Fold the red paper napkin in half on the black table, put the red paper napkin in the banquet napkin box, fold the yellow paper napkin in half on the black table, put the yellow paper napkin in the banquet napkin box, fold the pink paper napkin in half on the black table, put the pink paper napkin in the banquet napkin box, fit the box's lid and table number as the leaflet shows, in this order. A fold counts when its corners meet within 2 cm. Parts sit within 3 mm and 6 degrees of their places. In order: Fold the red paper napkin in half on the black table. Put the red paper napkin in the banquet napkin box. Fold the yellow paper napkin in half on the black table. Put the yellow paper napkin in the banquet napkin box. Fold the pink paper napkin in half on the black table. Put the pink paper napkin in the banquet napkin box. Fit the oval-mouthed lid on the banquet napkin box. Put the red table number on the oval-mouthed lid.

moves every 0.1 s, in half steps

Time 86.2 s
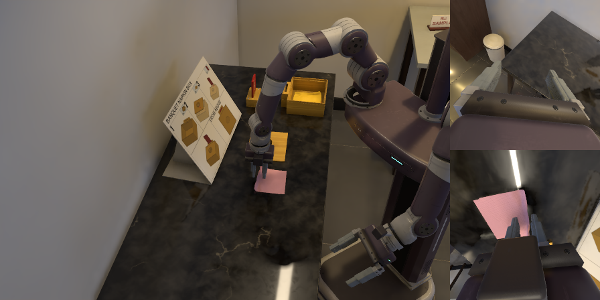C542 R515801546500600501402500519027e542680552 L559765422419556483476495597094e625671457

R498464502
R498458502
R500462502
R500476500
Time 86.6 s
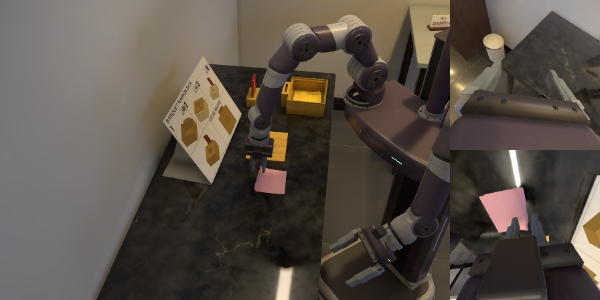C542 R515794546500600501402500519027e545674553 L559765422419555483476495597094e625671457

hold
hold
hold
hold
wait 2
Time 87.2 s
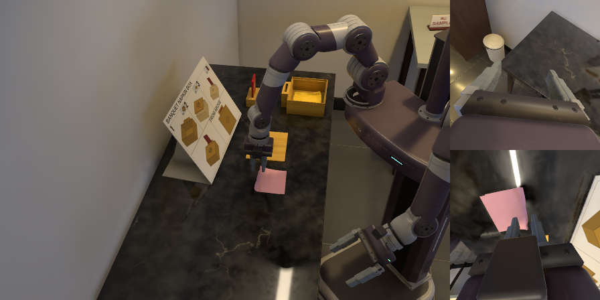C542 R515793546500600501402500519027e545674553 L559765422419556483476495597094e625671457

R500516502498498500500
R498534502498496500500
R498546502500496500500
R498546502
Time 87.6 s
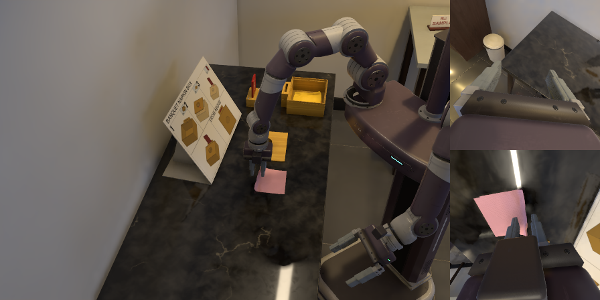C542 R514801546501600500401501517027e542679553 L559765422419556483476495597094e625671457

R500540502500498502500
R502530500500498502493
R504516501
R510506499500500500491
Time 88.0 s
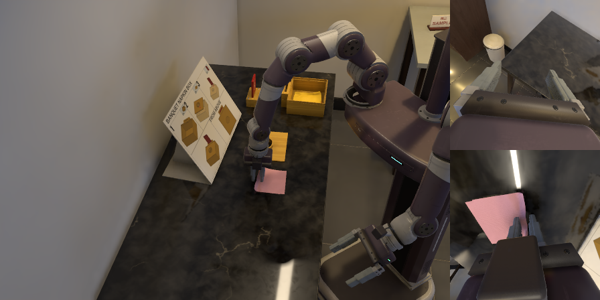C542 R514807546500600500401500516010e540684552 L559765422419556483476495597094e625671457

R512498500
R512498500500500500495
R512498500500500500490
R512498498
